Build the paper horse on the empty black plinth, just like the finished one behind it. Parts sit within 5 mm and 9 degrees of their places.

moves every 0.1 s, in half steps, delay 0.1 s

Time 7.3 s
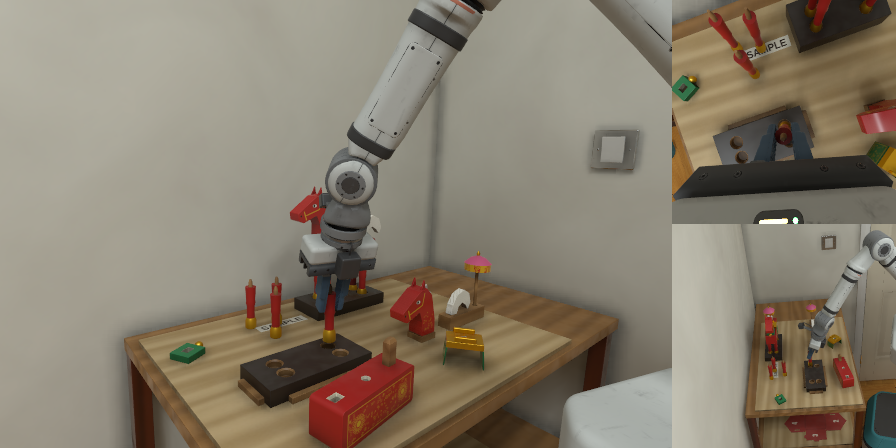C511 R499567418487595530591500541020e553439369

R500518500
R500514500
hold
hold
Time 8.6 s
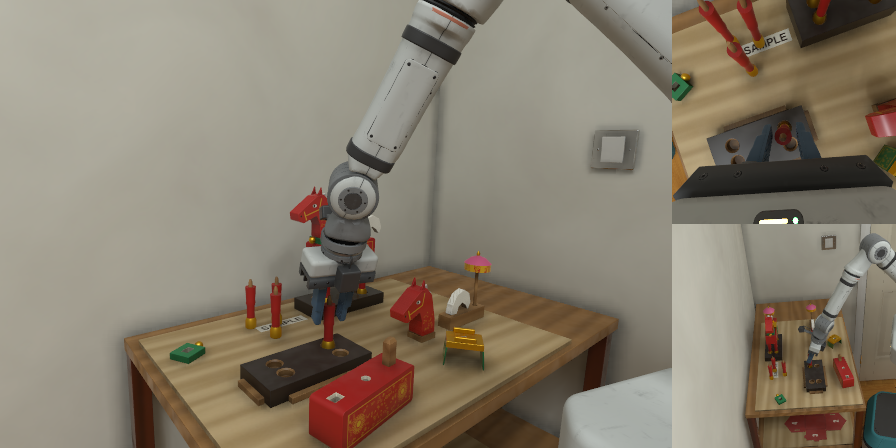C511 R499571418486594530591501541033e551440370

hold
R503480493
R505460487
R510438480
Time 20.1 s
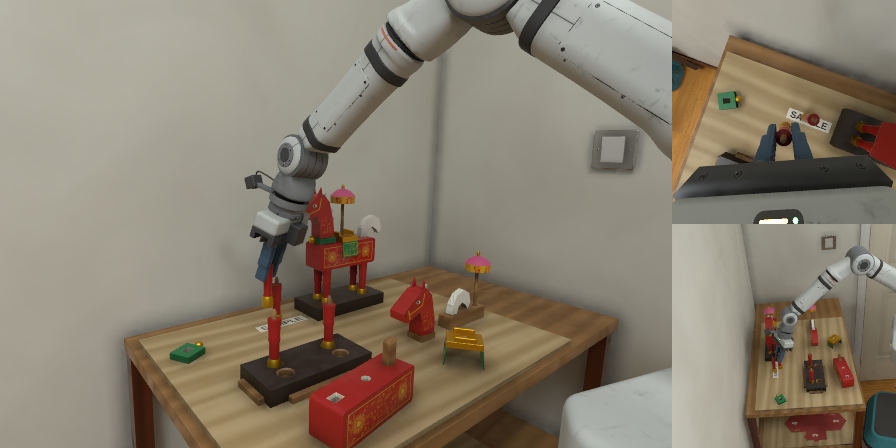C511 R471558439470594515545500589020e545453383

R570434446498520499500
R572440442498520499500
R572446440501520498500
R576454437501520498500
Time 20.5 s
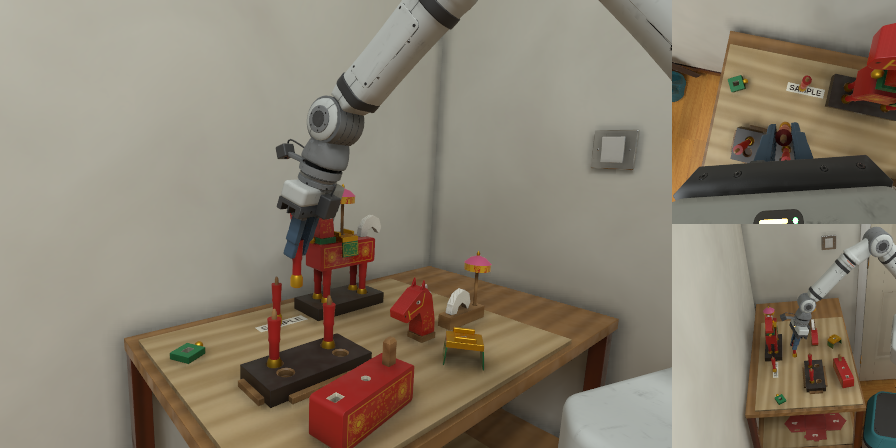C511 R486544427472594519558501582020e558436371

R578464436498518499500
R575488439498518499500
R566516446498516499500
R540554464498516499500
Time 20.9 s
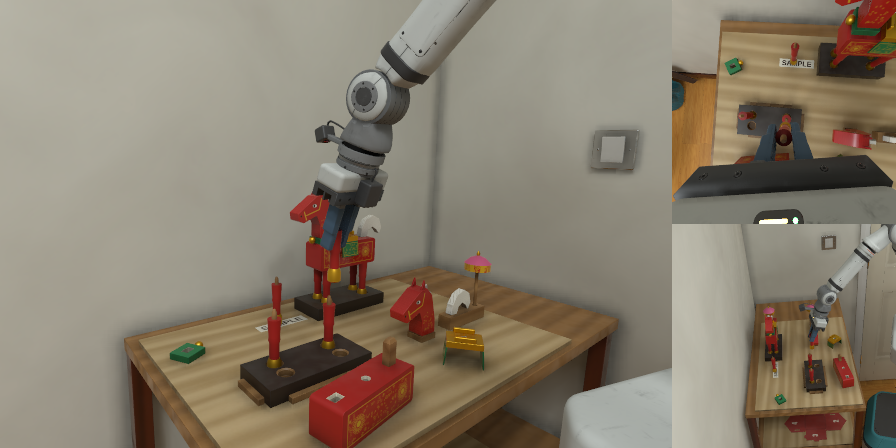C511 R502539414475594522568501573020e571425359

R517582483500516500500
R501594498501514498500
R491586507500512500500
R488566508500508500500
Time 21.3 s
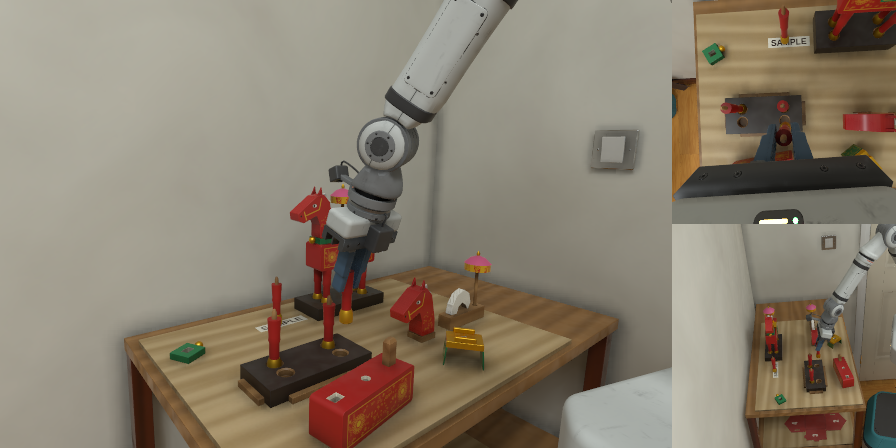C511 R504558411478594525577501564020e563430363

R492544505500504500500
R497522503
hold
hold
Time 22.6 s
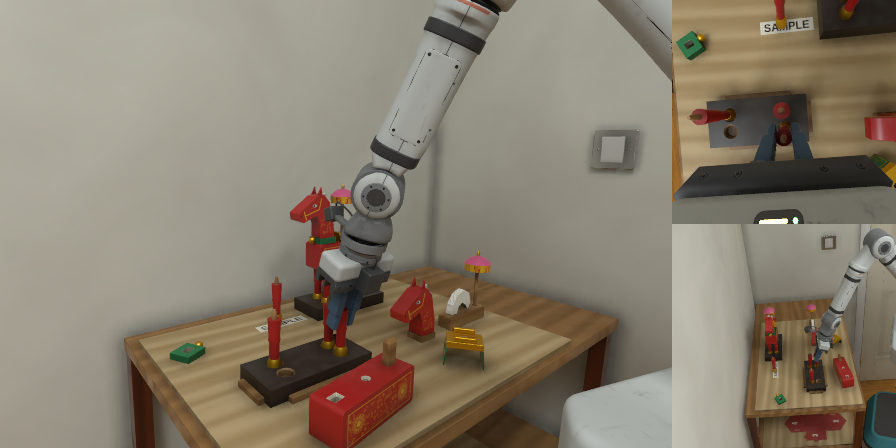C511 R503571412479595525578501563020e555437369

hold
R500500500500500500513
hold
hold
hold
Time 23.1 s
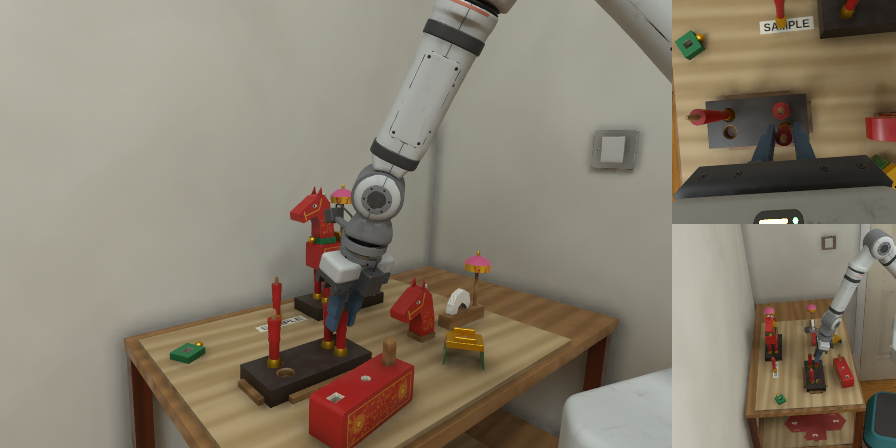C511 R503571412479595525578501563033e555437369

hold
hold
hold
hold
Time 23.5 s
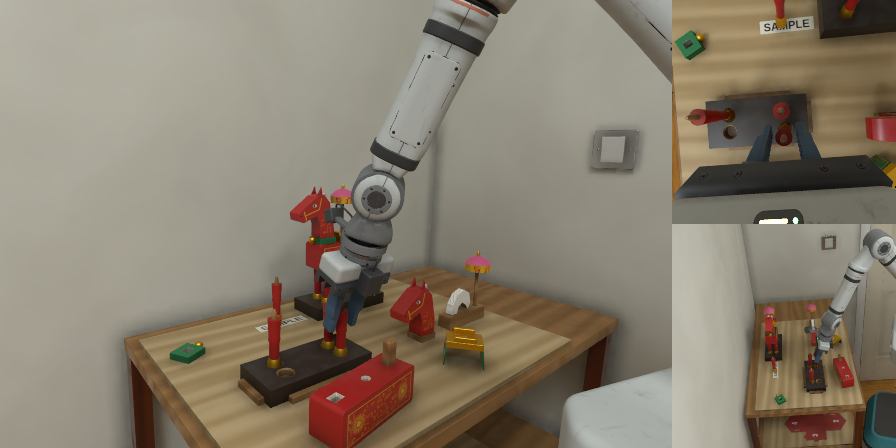C511 R503571412479595525578501563033e555437369

hold
R504480495
R509458488
R515438484
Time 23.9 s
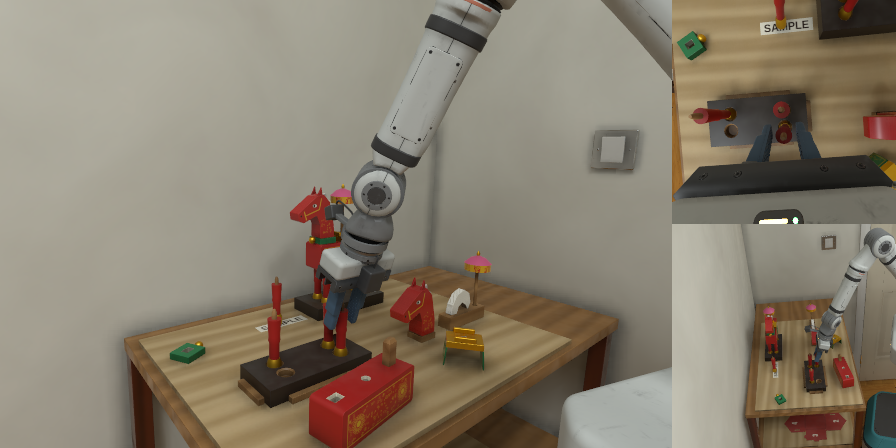C511 R504566411479595525578501563033e558434366

R514432486500502500500
R500440500500506500500
R481456521500510500505
R456472547502518501500
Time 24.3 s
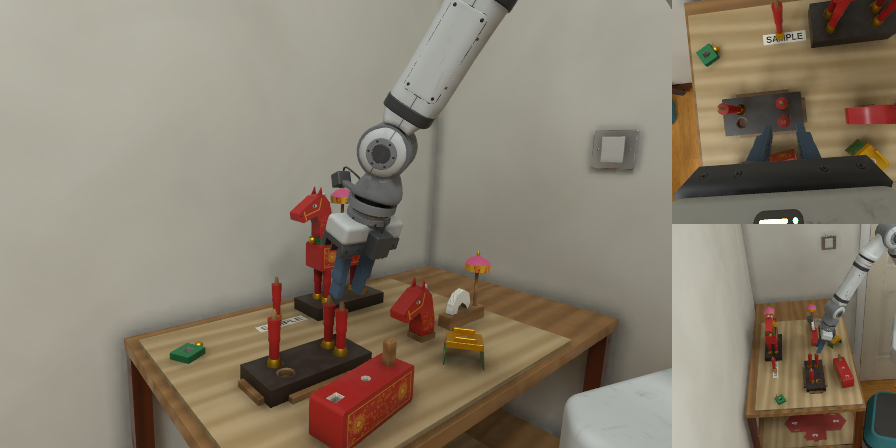C511 R504554411480594526580501560033e565429361

R439484569504526501500
R431492579504530501500
R430496582504532501500
R429500584504534501500
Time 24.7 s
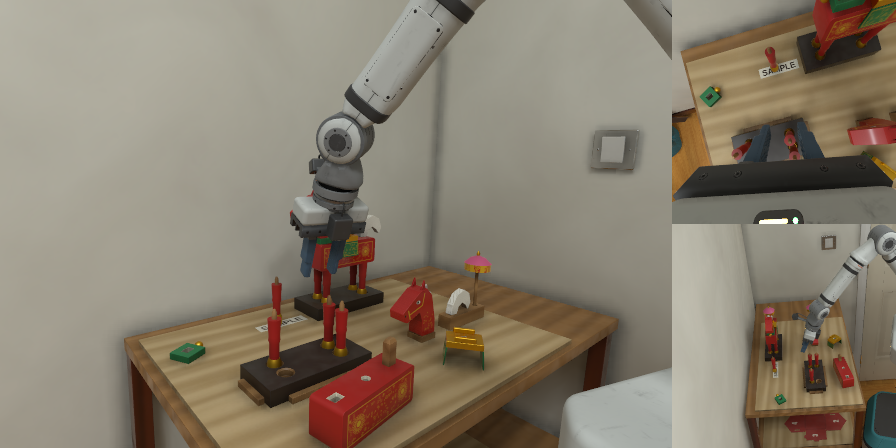C511 R491551427485594531591501541038e556436368

R428504582504534501500
R435510576504530501500
R443514566504524500500
R461518547504516501500
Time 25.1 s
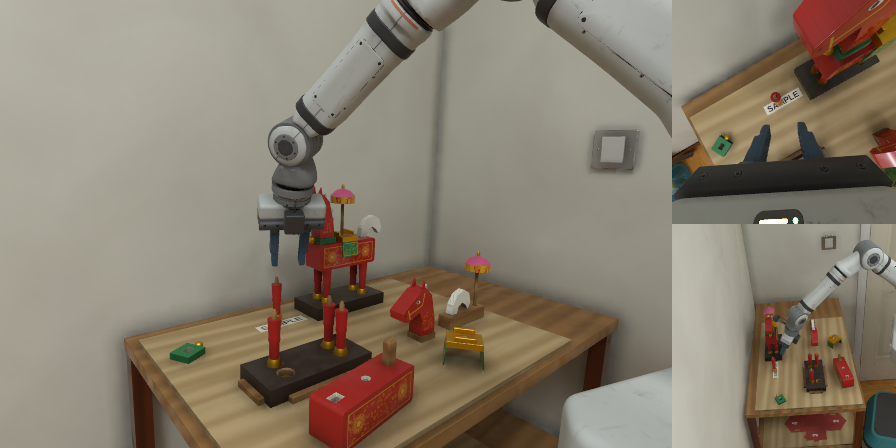C511 R477553443493593536598500520038e544450376

R475518527504510501500
R491510513502506501500
hold
R500500500
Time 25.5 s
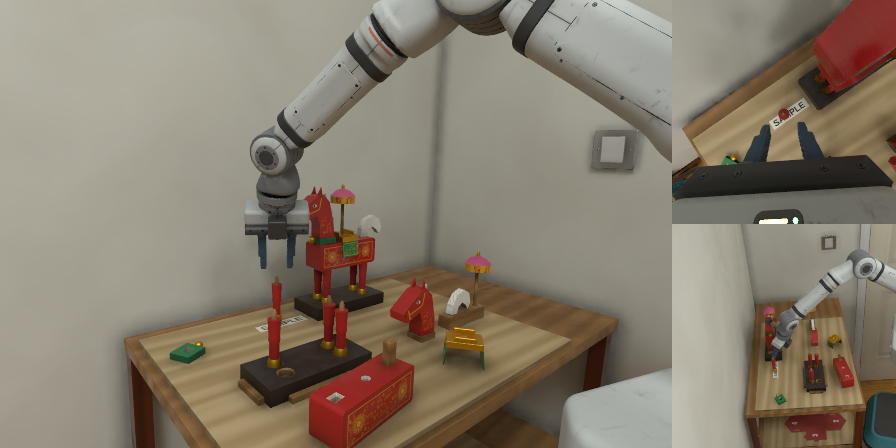C511 R473556447494593537599500515038e541455379

hold
hold
hold
R500516506500500500497
R499534513500500500496
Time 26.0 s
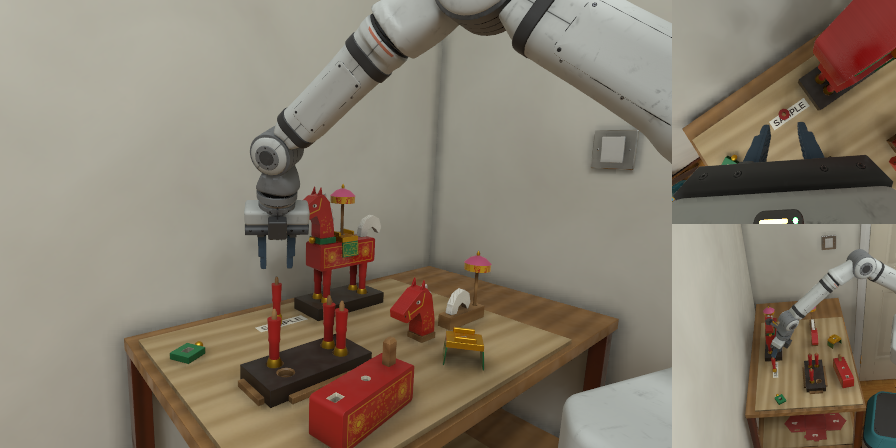C511 R473556447494593537599501515038e541455379

R497552520
R496556522500500500497
R497550520
R498540516500500500497
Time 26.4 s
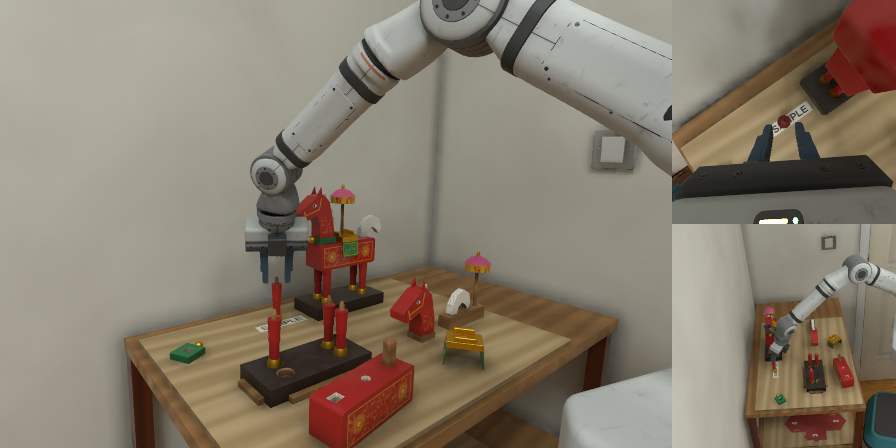C511 R473566451494593537599500515031e538461383

R498530512
R499524508502500501497
R500514504
R499504502500498500497
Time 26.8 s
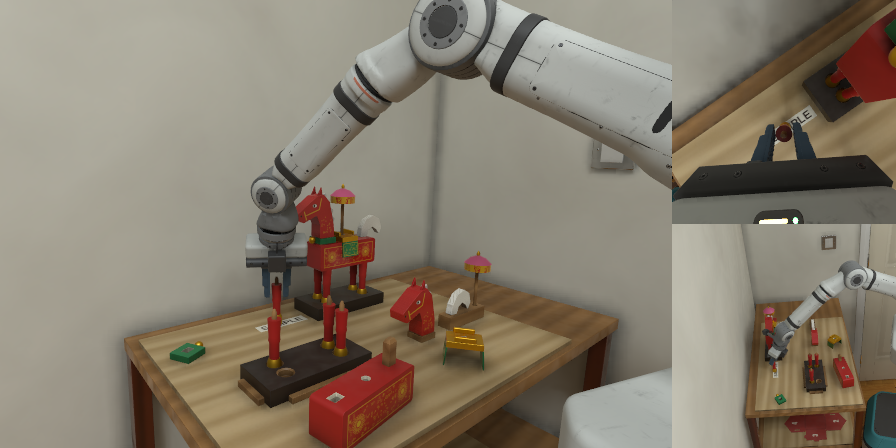C511 R472573454494593537599500515025e536467385

hold
R500498500500500500497
hold
hold
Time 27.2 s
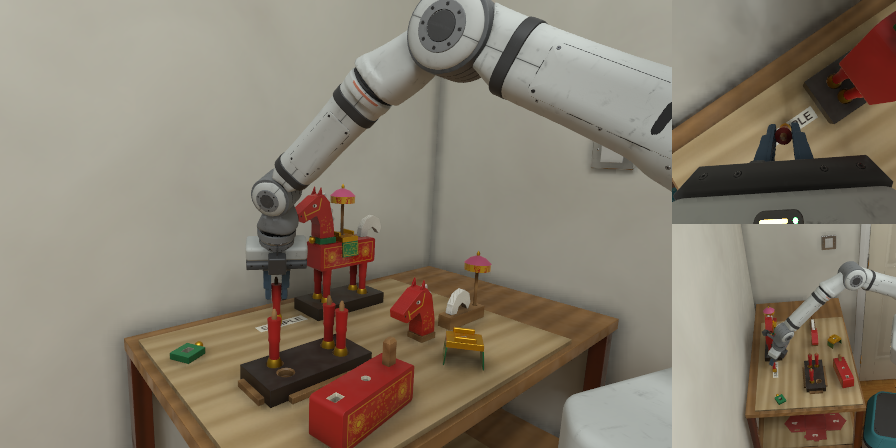C511 R472574454494593537599500515020e536467386

hold
R506482496500498500500
R513460488500496500500
R523438474500492500500
R531428458500486500500
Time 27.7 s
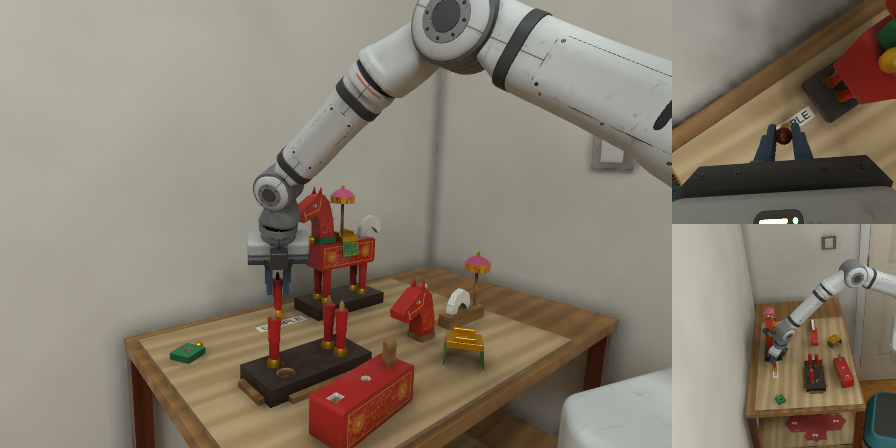C511 R474570453493593537599500517020e538463384

R537426442500482500500
R541430428500480500500
R539440416500480500500
R536450407498480499500
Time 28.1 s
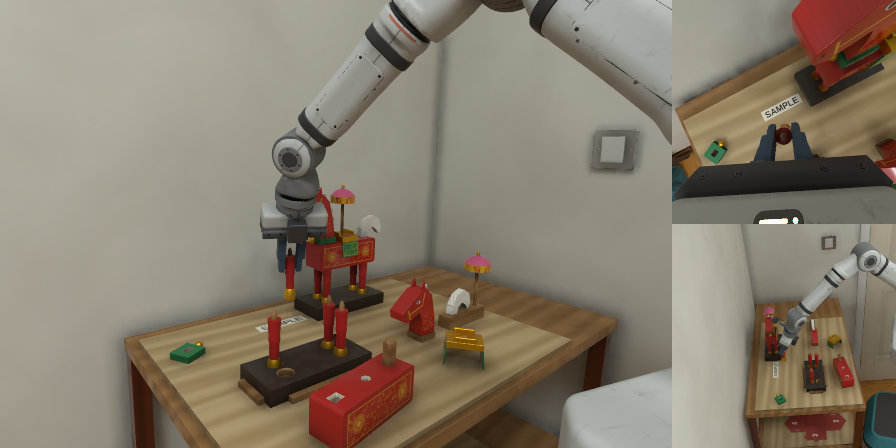C511 R482553439488592536595500531020e550442372

R532464401498480499500
R528476395498478499500
R522492393500478500500
R516506392500480500500
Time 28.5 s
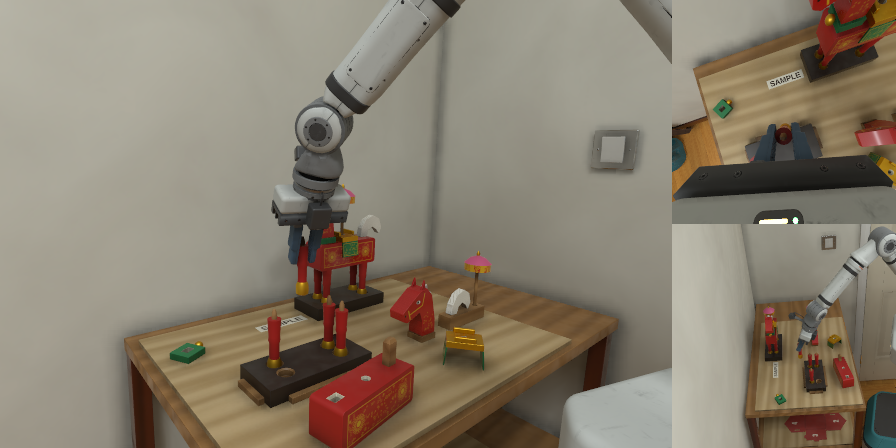C511 R488546420483593534590501543020e557433362

R505526397498480499500
R493544407498480499500
R479562438498484499500
R470570471500486500500
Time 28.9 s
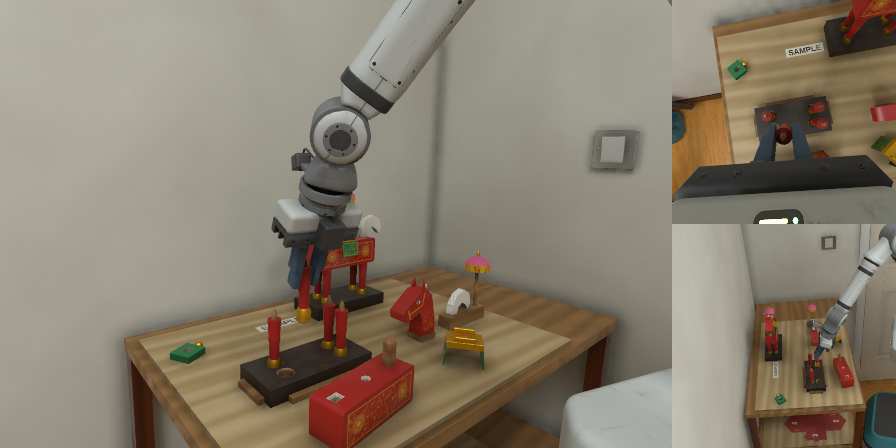C511 R488553397478592531582500558020e556431354

R472560496500490500500
R482542502
R492520503499498502500
hold
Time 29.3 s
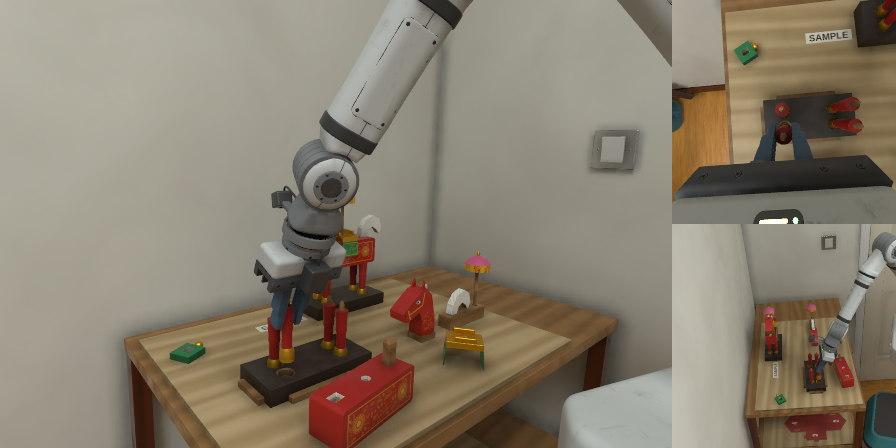C511 R483564395476592530578500562020e549437356

hold
hold
R501506498
R501516498
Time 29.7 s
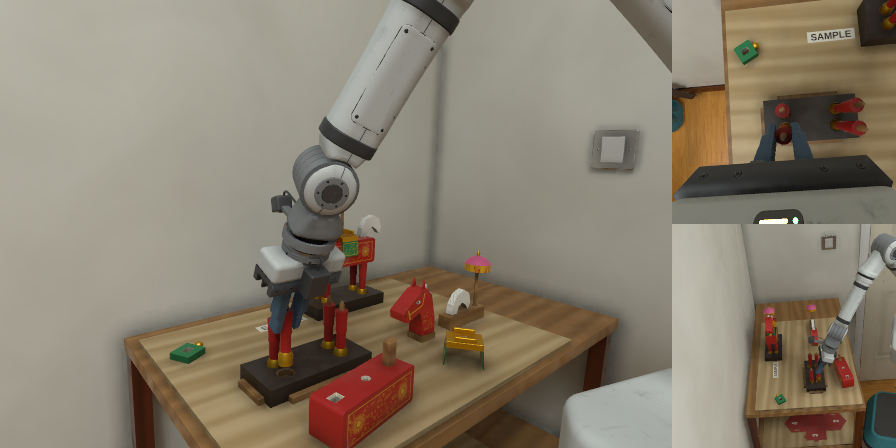C511 R483564396475592529578501563020e548437356

R500522500
R500524500
R500518500
R500514500
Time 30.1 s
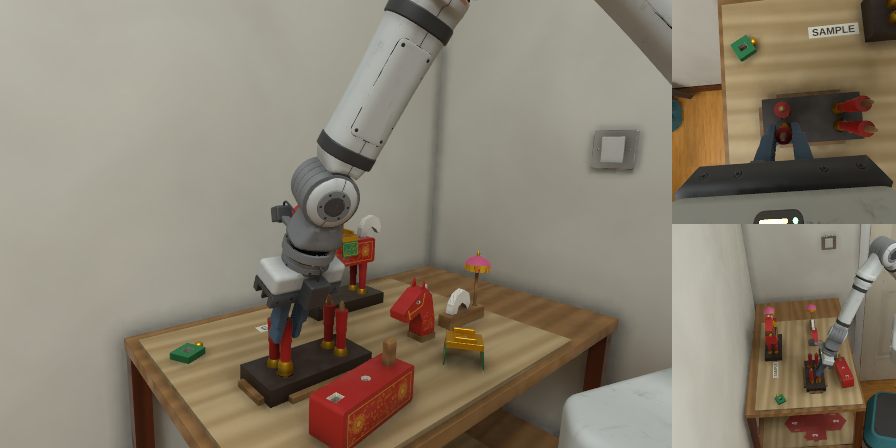C511 R483569396475592529578501563020e546439358

hold
hold
hold
R502500501500500500512
hold
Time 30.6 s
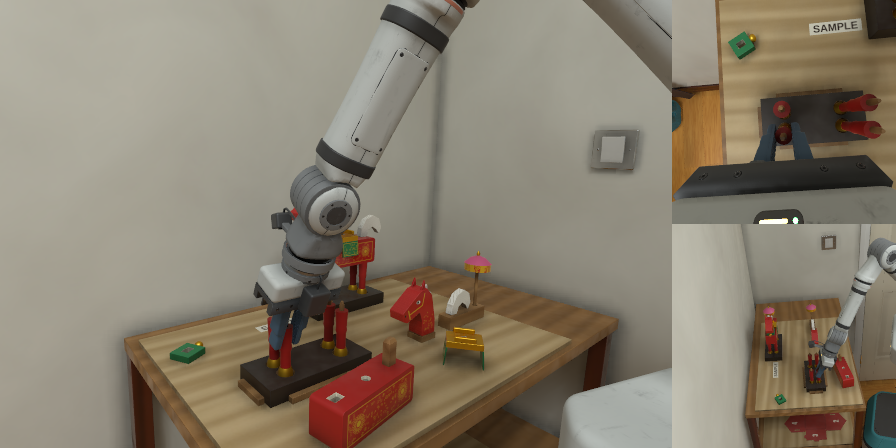C511 R483570396475592529578501563020e545440358

hold
hold
hold
hold
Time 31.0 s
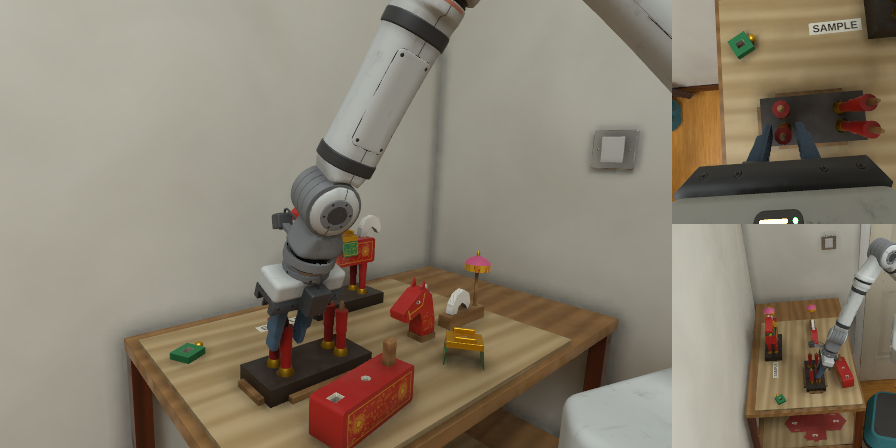C511 R483571396475592529578501563032e545440358

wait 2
R505480493
R509458487
R516438480
R521432478498504499500
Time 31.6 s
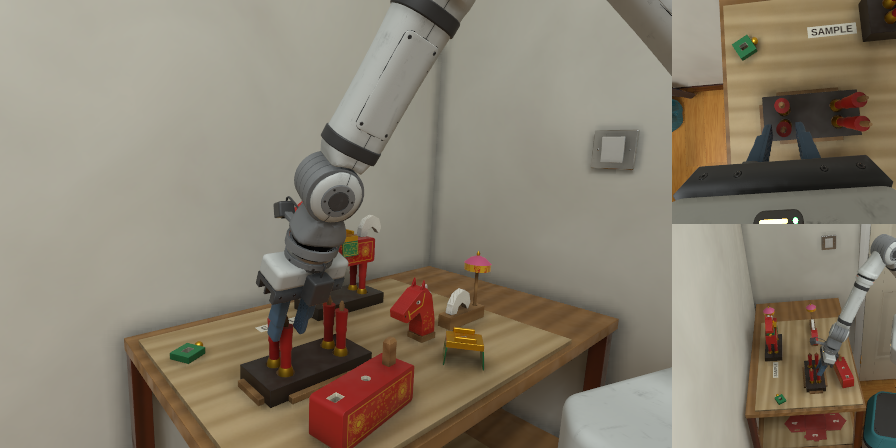C511 R485563393475592529578501563032e551435355

R526444476499520497500
R531466475499538497539
R535488475498552499500
R536502478496558499500
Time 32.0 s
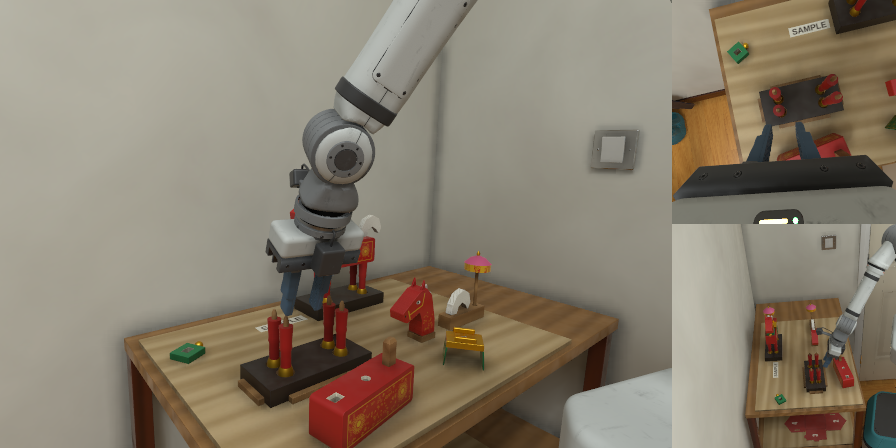C511 R491555388484593533591501541036e557429349

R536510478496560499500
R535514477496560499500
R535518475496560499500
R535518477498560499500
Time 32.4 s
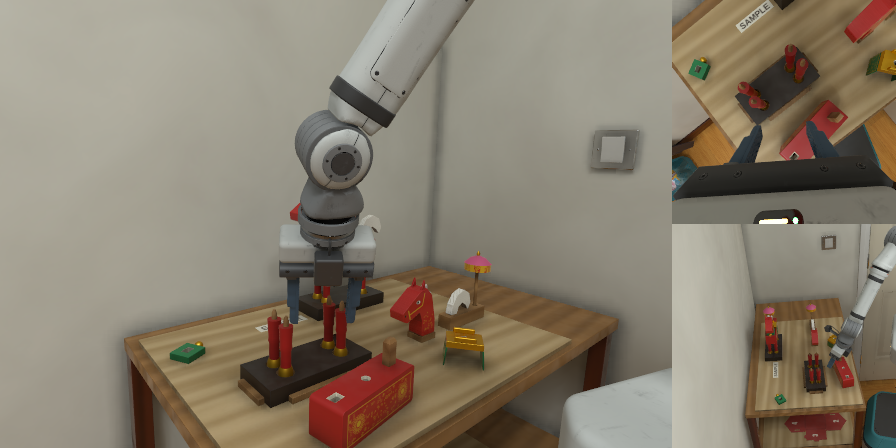C511 R499557383500594534600501498071e555430347

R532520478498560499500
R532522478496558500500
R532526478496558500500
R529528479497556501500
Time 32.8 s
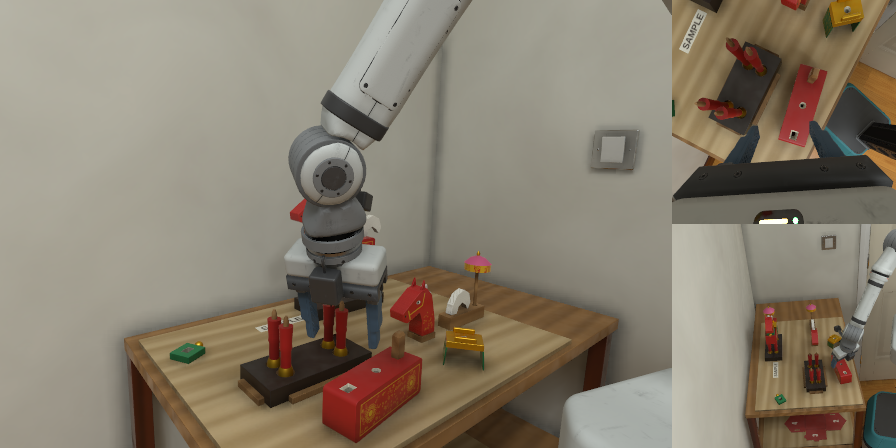C511 R505561378512595530592501461071e552432346

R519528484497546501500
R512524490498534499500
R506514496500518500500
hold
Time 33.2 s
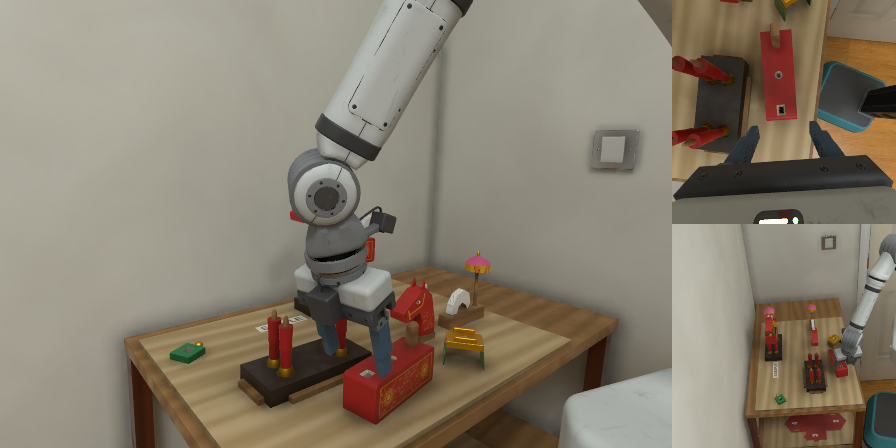C511 R509567375520595523575500434071e548435348

hold
hold
R507486509
R516476521
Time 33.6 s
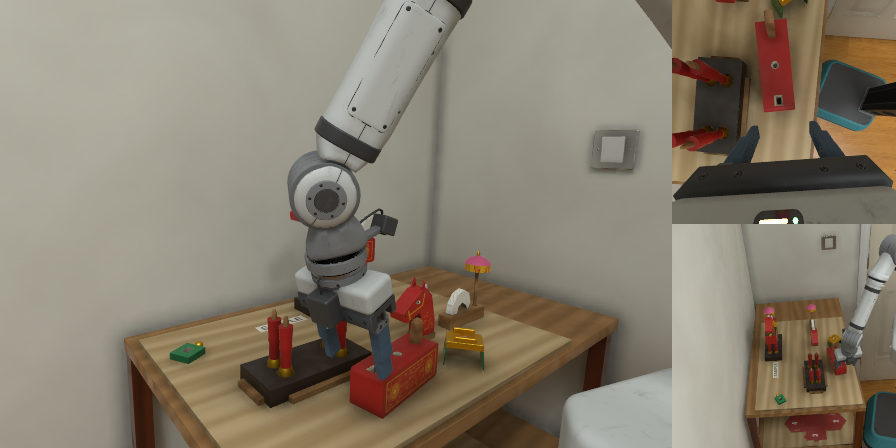C511 R509566376520595524575501434071e549435348

R529476541
R542484559500498500500
R546498565
R544510560500498500500
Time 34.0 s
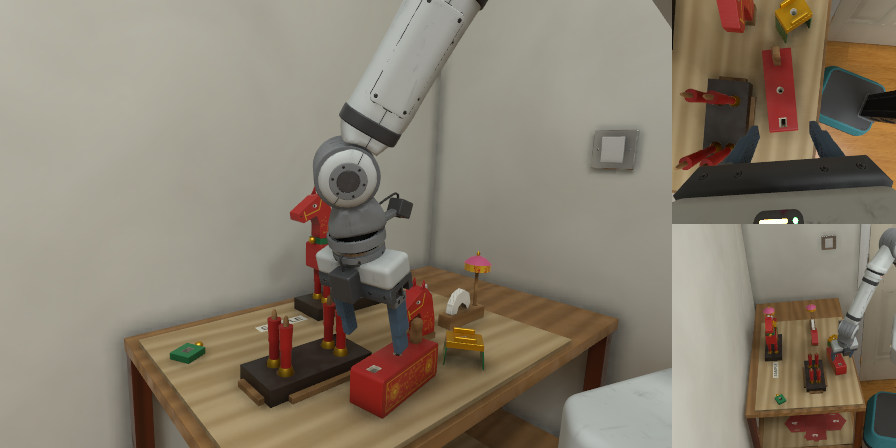C511 R517563387520595523575501434071e555432353

R531522542
R517524524
R506514507
R502504501
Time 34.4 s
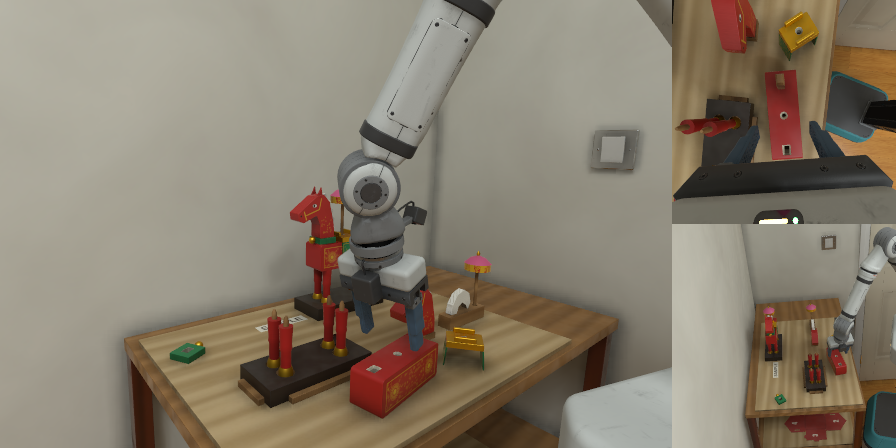C511 R522567393520595524576501435071e554433357

hold
hold
R503516503500500500497
R508534507
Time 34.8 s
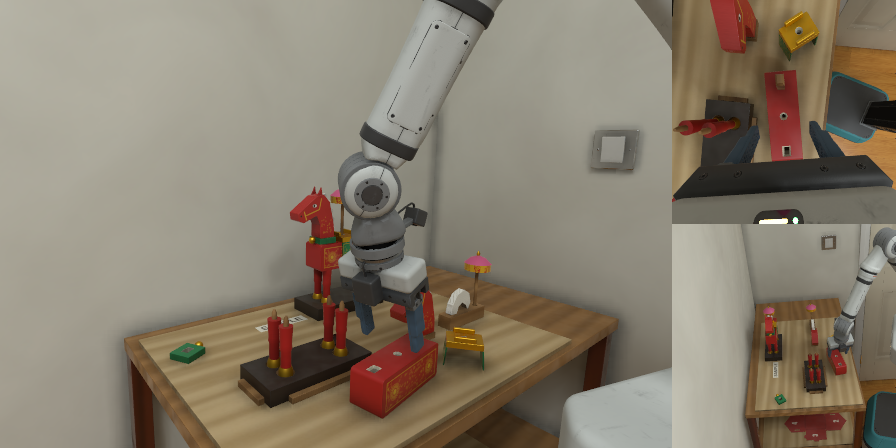C511 R522568393519595524576501435071e554434358

R512550513
R511554515500500500497
R510548512
R507536509500500500497
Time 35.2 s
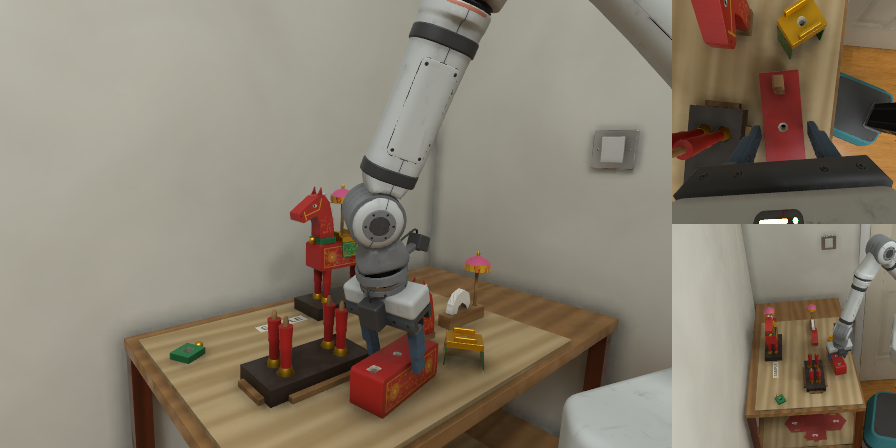C511 R524578396520595524576500435065e549438362

R506530507
R506524507500500500497
R503514503
R502504501500500500497
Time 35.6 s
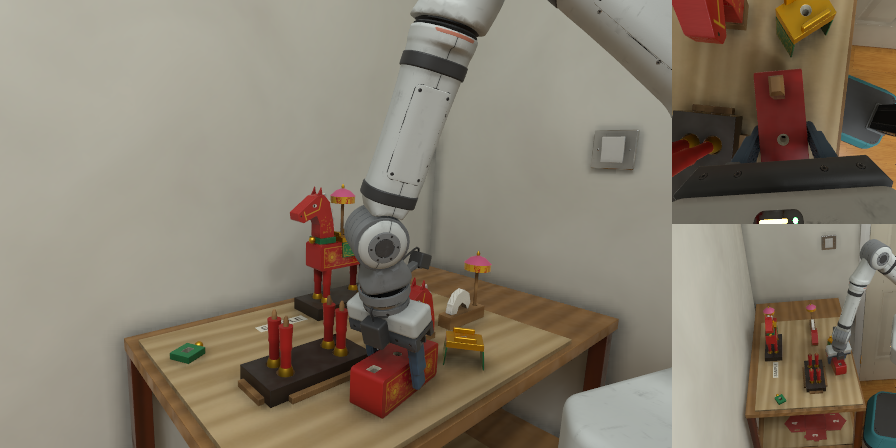C511 R525584397520595524576500435059e545443366

hold
R500500500500500500497
hold
R500500500500500500497
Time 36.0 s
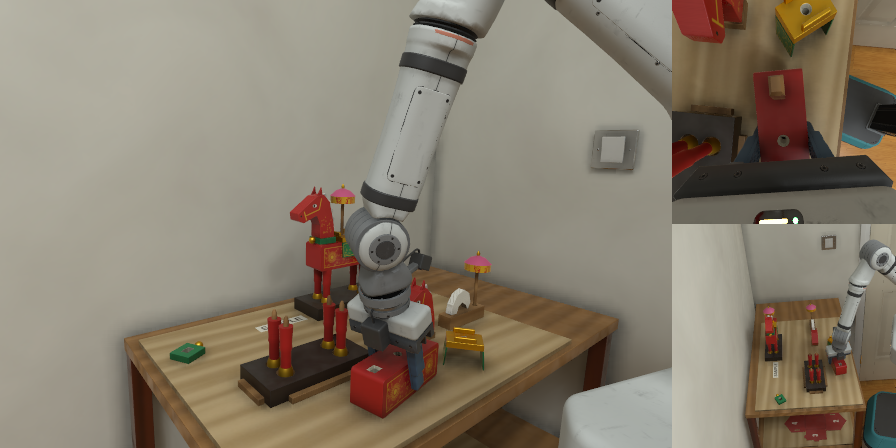C511 R526584397520595524576500435053e545443366

hold
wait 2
R503484499500490500500
R505468498500478500500
R507452494500464500500
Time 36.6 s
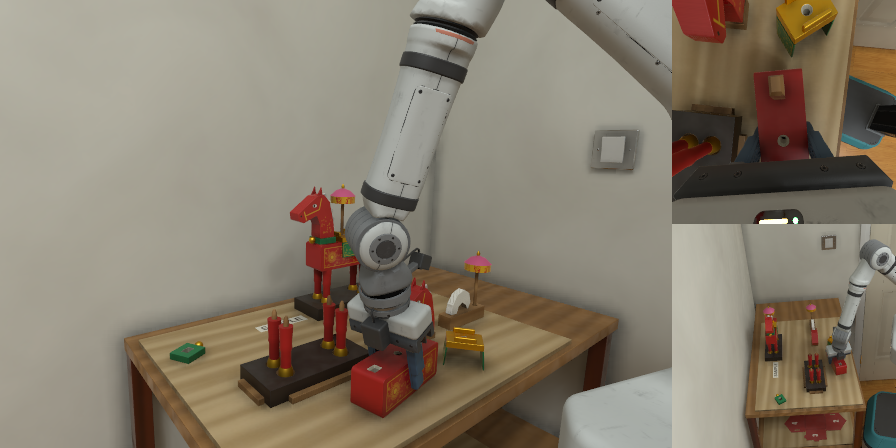C511 R526582397519595525579500439053e547441364

R507446492500452500500
R507444492500444500500
R507446492500442500500
R503448493500442500500
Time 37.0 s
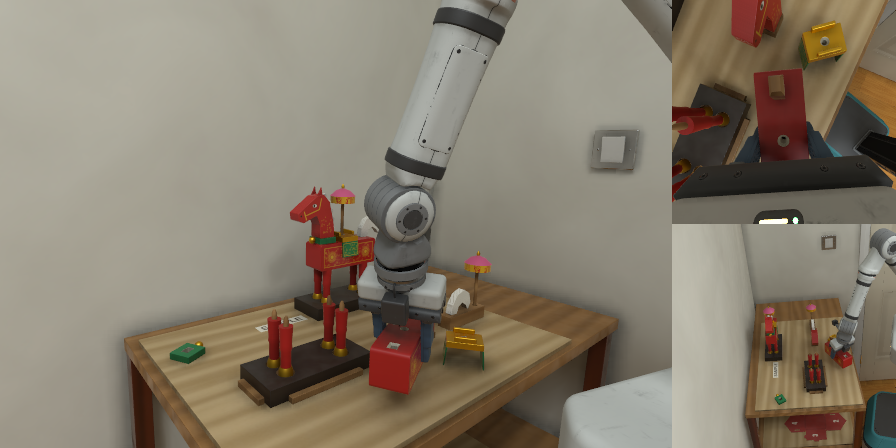C511 R527573396510595529594500466053e556433359

R500450494500442500500
R498450495500442500500
R495452496500444500500
R491452496500442500500
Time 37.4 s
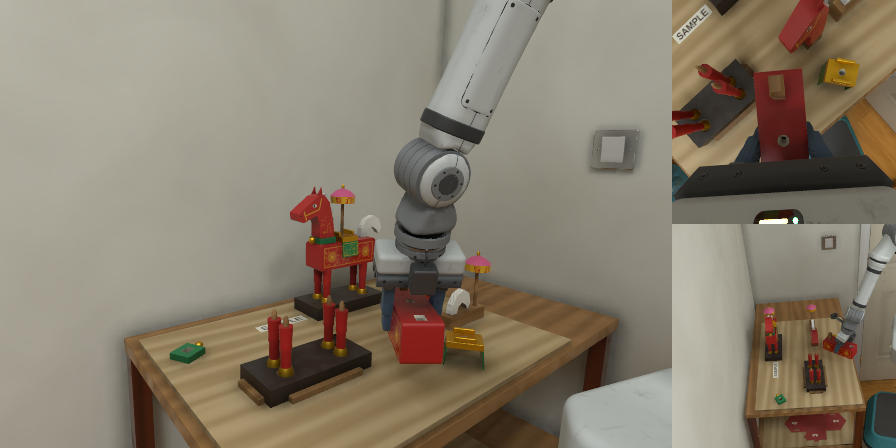C511 R527560394495595531599501514053e571423352

R489454496500442500500
R484456498500442500500
R481460499500444500500
R473464503500444500500
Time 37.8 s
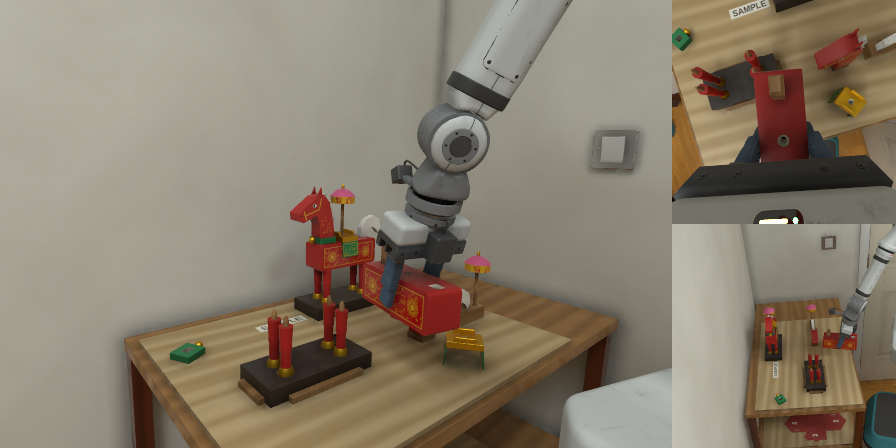C511 R525551393483595526584501554053e581420348

R469466503501442498500
R464472505501442498500
R460478508500440500500
R457486511500440500500
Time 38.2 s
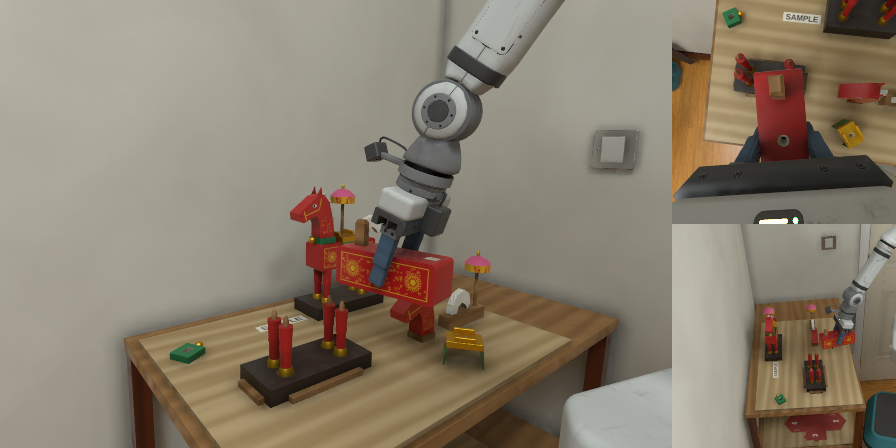C511 R518544394474595517555500583053e583419349

R454494512500440500500
R453500512500440500500
R454504512500440500500
R456508515500440500500
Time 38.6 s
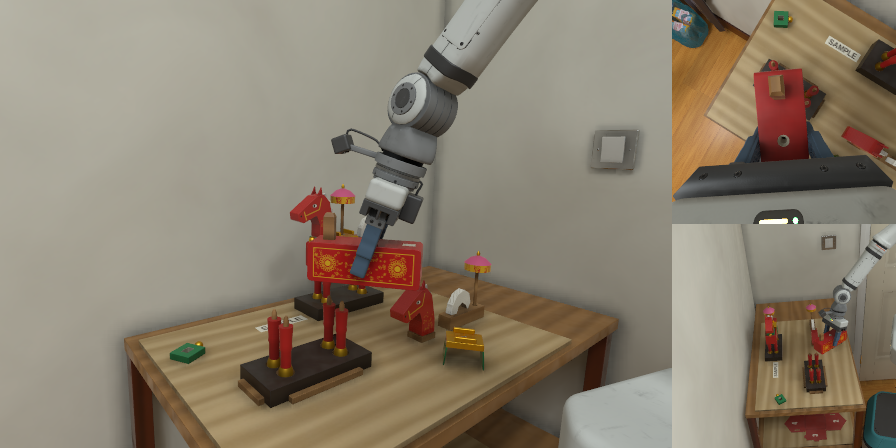C511 R509543397469595506520500598053e578421353

R456512515499442502500
R457516518499442502500
R457518518500440500500
R458524520500442500500
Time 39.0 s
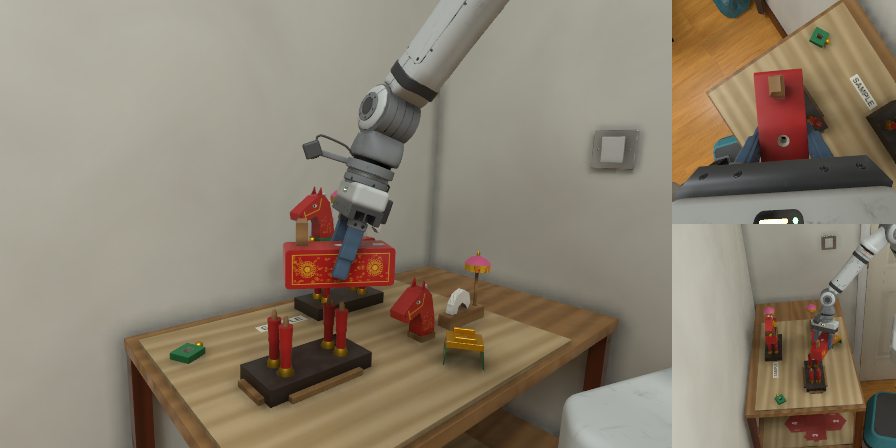C511 R498546401470595490471501596053e567429364

R460528521500446500500
R470526516501460503500
R481524510501474503500
R492514503500488500500
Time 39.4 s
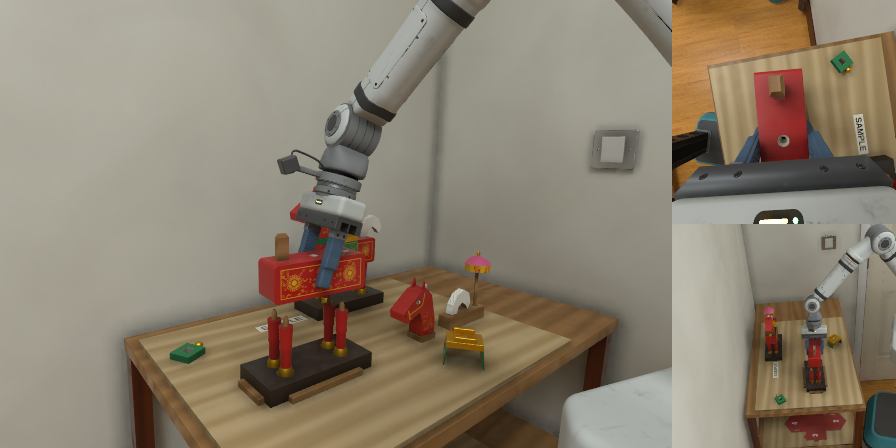C511 R491551405475595481440500580053e559436371

hold
hold
hold
hold
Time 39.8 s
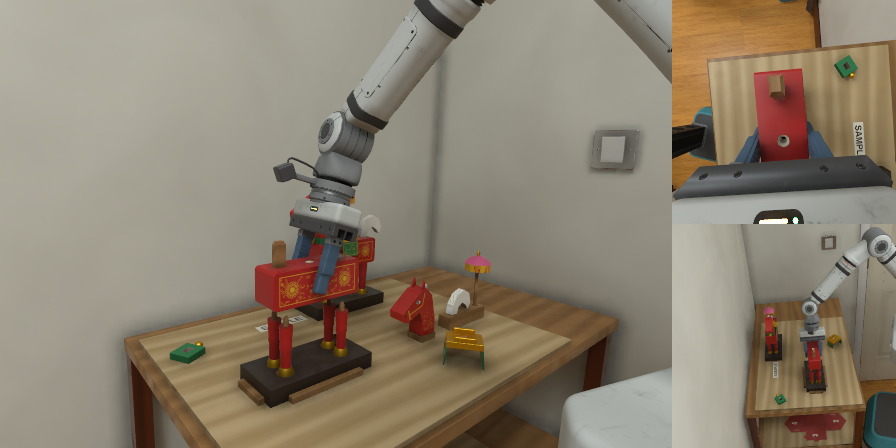C511 R490553405476595480437501578053e558437372

R500508500
R500514500
R500518500
R500516500
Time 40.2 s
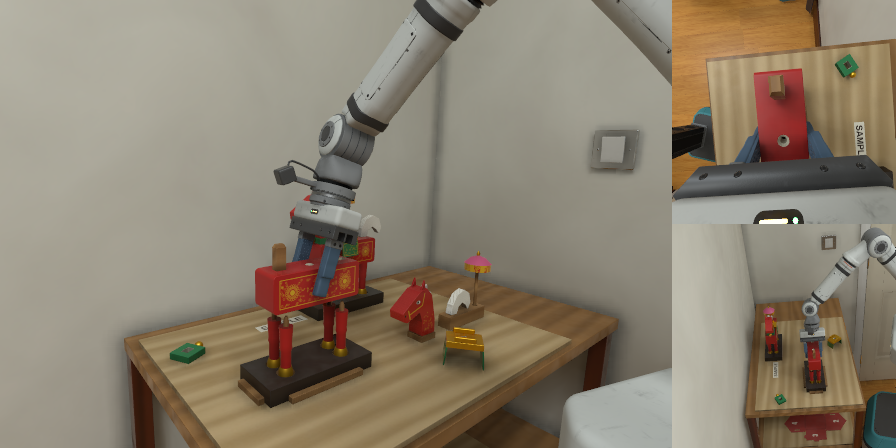C511 R490554405476595480438500578053e557437372

R502516501502500501500
R502514501
R500514500
R500512500
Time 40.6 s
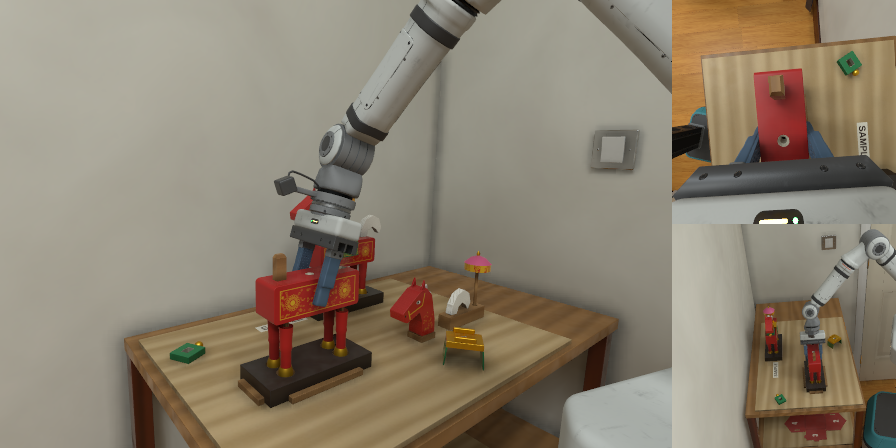C511 R490558405475595481438500578053e556439374

hold
hold
hold
R500500500500500500513
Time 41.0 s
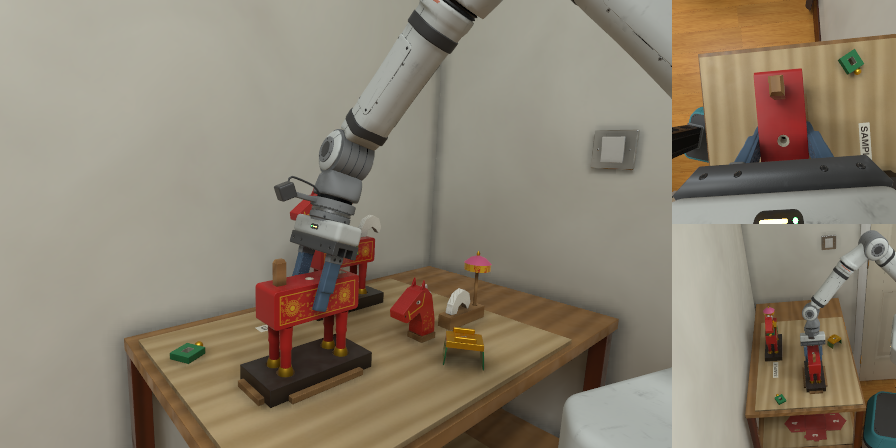C511 R490559405475595481438500578053e555439374

hold
hold
hold
hold
hold
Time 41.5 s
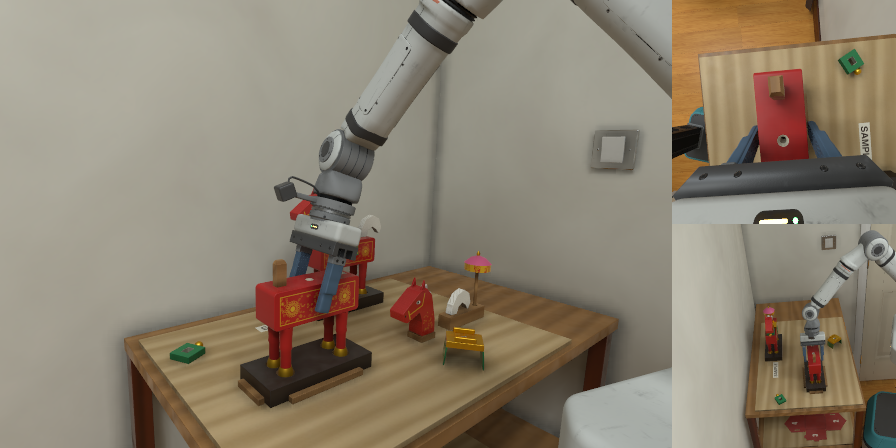C511 R490559405475595481438500578066e555439374

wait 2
R505480504
R510458508
R517438513
R520430514
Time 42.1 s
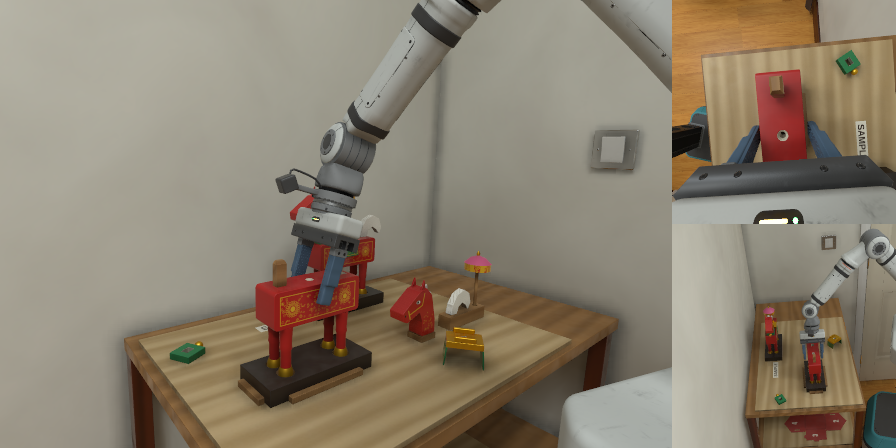C511 R492554406475595481437500578066e560436372

R533442515500508500500
R548462514500516500495
R572486515498524499500
R589506515498532499500
